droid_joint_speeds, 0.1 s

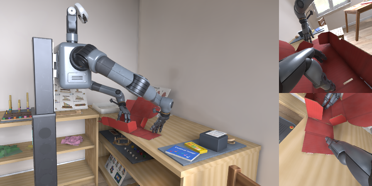R joints 43 51 -63 84 77 -57 -41, 556 -229 786, -7 -32 -94, 23 92 -33, 28, tips 59 103 74, 33 143 97, 6 153 101, -22 144 97. L joints 26 52 -52 101 89 -53 -39, 445 124 787, -23 -8 -97, -26 97 -1, 81, tips 16 2 124, 28 -95 125, 6 -96 125, -13 -40 67. Torso joints 716. Base. Camera -182 -1169 1216, 51 85 -13, 86 -51 3

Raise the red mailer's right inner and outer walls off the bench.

[-0.21, 0.31, 0.03, 0.45, -0.08, 0.08, 0.13, 0.71, 0.000, 0.000, 0.000, 0.000, 0.000, 0.000, 0.000, 0.000, 0.000, 0.000, 0.000, 0.000, 0.07, -0.06, -0.05, -0.06, 0.04, -0.14, -0.22, 0.16, 0.000, 0.000, 0.000, 0.000, 0.000, 0.000, 0.000, 0.000, 0.000, 0.000, 0.000, 0.000, 0.000, 0.000, 0.000, 0.00]
